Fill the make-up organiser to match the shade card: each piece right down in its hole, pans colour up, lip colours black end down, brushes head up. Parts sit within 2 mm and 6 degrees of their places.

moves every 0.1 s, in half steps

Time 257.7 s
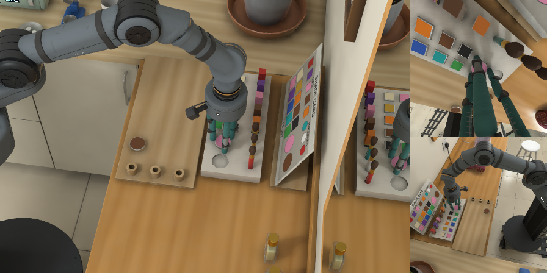C555 R515859501500600500592500461041e467750498

hold
hold
R500502500500500500510
R500502500500500500507
hold
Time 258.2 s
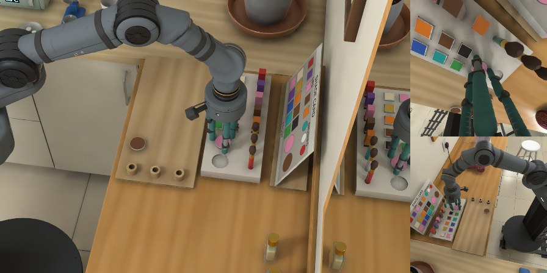C555 R515859501500600500592500461047e467750498

hold
R500500500
R498492500
R492482501500500500504
R470478501e475474510
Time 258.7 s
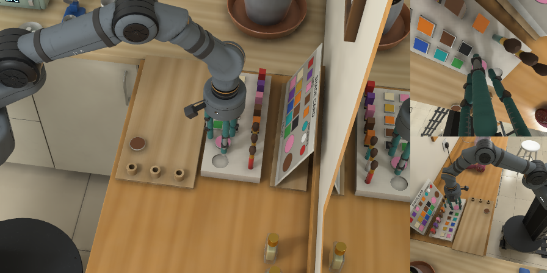C555 R513856501501600500592500461052e466748498

R446482501e465466513
R420490501e457452510
R402496500
R396498499
R392500501
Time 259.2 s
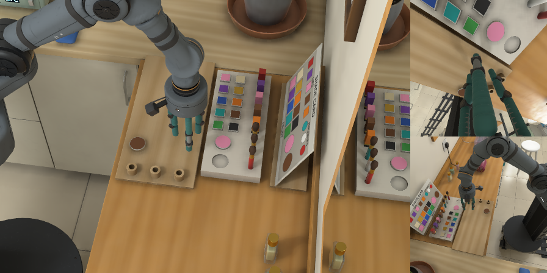C555 R489854501502600501592499461052e454735501

R392500501
R392500501
R400500499500500504500
R412502500
R440506501
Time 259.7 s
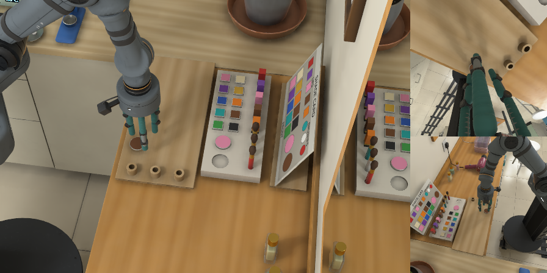C555 R462855501501600501592499461052e441726502

R466510501
R486514501
R496516500
R500512498
R500508500
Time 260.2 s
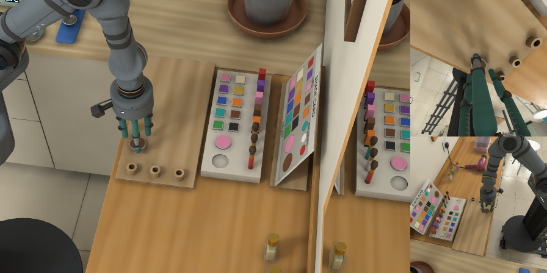C555 R460858501500600500592500461052e442728502

R500506500
hold
hold
hold
R500506498
R500512498
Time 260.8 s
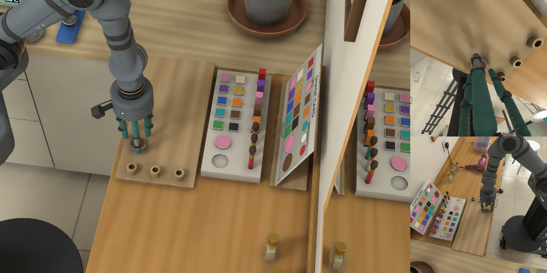C555 R459859501500600500592500461052e443729502

R500514498
R500510500500500500484
R500506500
hold
hold
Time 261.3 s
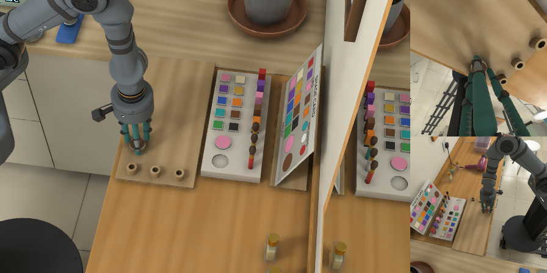C555 R460861501500600500592500461041e444731502

hold
R506490499
R516478497500500500494
R539468489
R564468483
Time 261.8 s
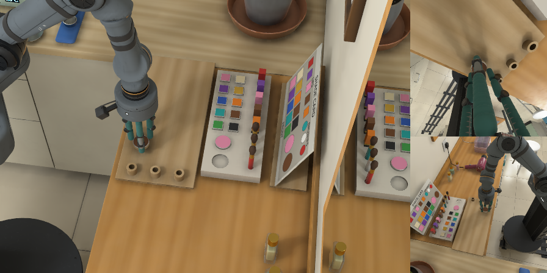C555 R464857500500600500592500461041e443728501

R586480477
R597494474
R601500474
R601500474
R601500474
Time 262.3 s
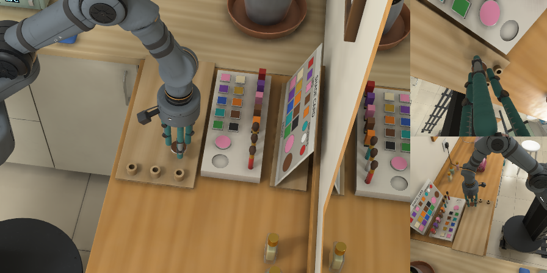C555 R489854493499600500592501461041e455734496

R601500474
R592502476
R578502479
R551502486
R527502494
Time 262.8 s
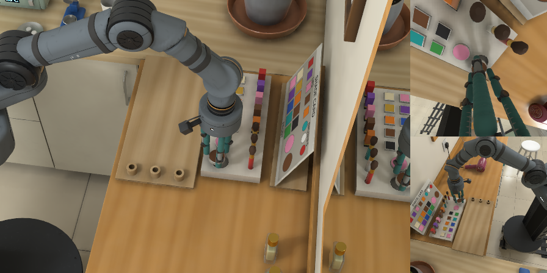C555 R511854487499600500592501461041e466744490

R510502499
R504504498
R500504498
R500504500
hold
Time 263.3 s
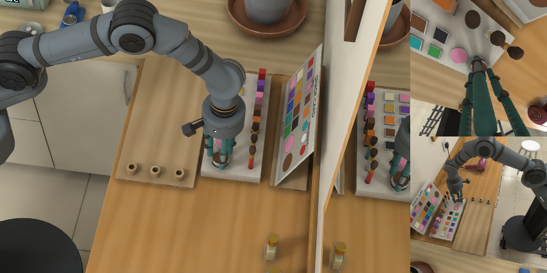C555 R513855487500600500592500461041e466746489

hold
hold
hold
R500500498
R500502496
R500504496
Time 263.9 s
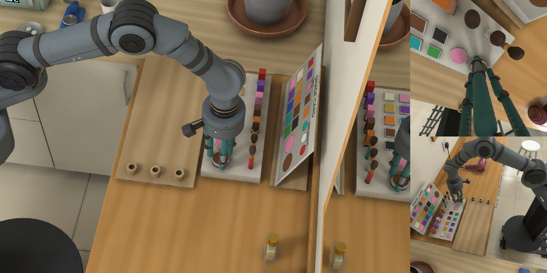C555 R513856487500600500592500461041e467746489

R500506498
R500508500
R500510502
R500510500
hold
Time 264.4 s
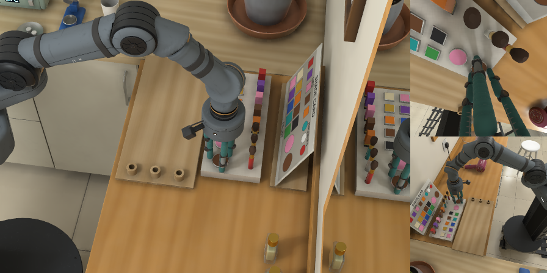C555 R513858487500600500592500461041e467747489

hold
hold
hold
R500500500500500500510
R500500500500500500507
hold
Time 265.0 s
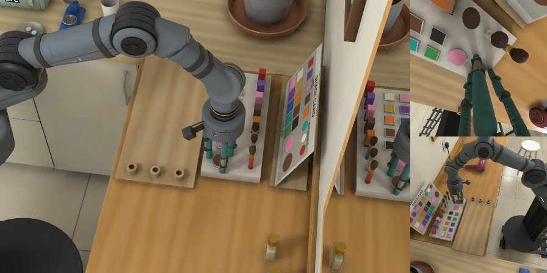C555 R513858487500600501592500461048e467747489

hold
R500498500
R498490500
R494480501500500500540
R484468505500500500540
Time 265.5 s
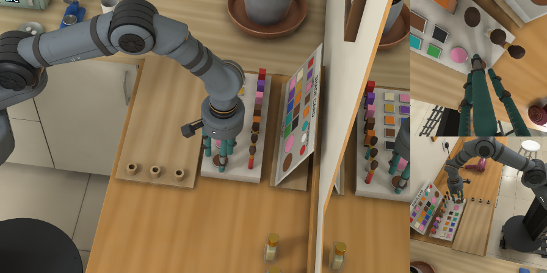C555 R512855487500600501592500461050e466745489

R471454510500500500540
R450442516500500502540e454446520
R436436521498500502540
R426434524498500502540
R422436523500500502540
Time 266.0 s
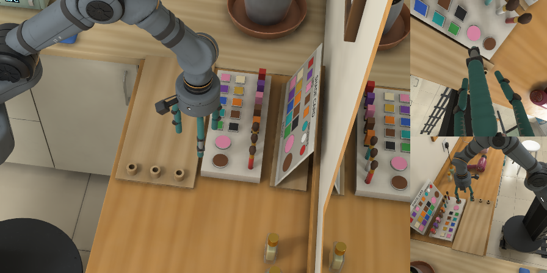C555 R496838492501600500592499461091e453729494

R420440521500500502540
R420448523500500504533
R426462524
R434476520
R451492514
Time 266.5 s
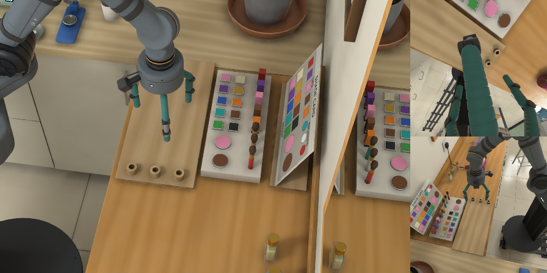C555 R477828498501600500592499461128e433716500

R467502509
R486506505500500502500
R496508502
R500508500
R500508500
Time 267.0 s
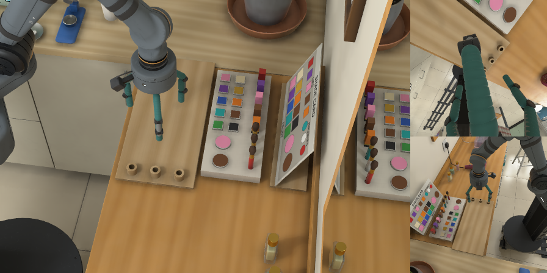C555 R474829498500600500592500461128e431715501

R500508500
hold
hold
hold
hold
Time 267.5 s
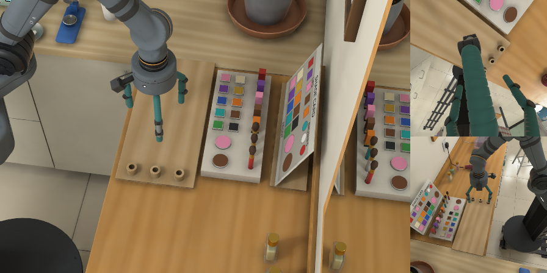C555 R474830498500600500592500461128e432715501

hold
hold
hold
hold
hold
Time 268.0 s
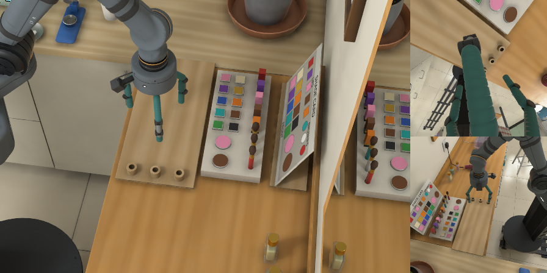C555 R474830498500600500592500461128e432715501

done
